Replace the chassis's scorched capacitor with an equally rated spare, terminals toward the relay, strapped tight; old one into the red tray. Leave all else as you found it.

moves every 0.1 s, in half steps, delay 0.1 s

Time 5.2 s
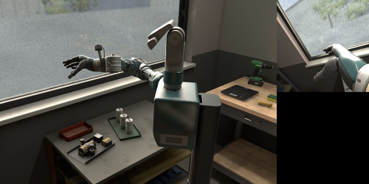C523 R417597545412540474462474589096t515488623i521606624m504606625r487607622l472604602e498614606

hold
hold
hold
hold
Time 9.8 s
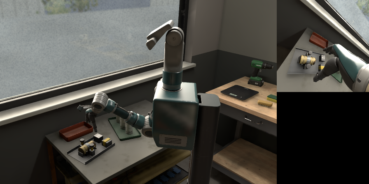C523 R434693581500600500449500586096t515488623i521606624m504606625r487607622l472604602e518687570

Ri502500500m502500500r501440477l505454502
Rr502442452l507437477
Rr505467448l506454454
Rr502493468l504483460
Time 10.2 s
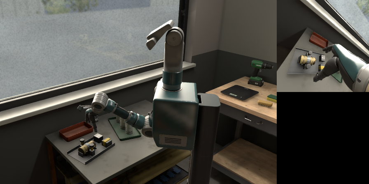C523 R434693581500600500449500586096t515488623i523605624m506606625r490542587l477545593e518687570

Rl501499481
Rr500500497l500501494
R501502496500502500500t500504501i500493501m500496500l501500496
R501508496500508500500t500510501i500487501m500490500
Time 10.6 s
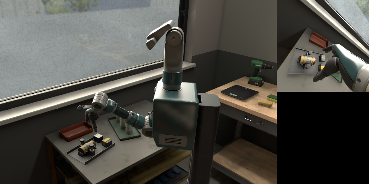C523 R434693581500600500449500586096t515488623i523605624m506606625r490540567l478539562e518687570

R500520494500516500500t500511501i501486501m500488500
R499536491500530500500t500513500i501489500m500488500
R499550491500542500500t500512500i500489500m500488500
R499558491500550500500t500512500i500489500m500488500
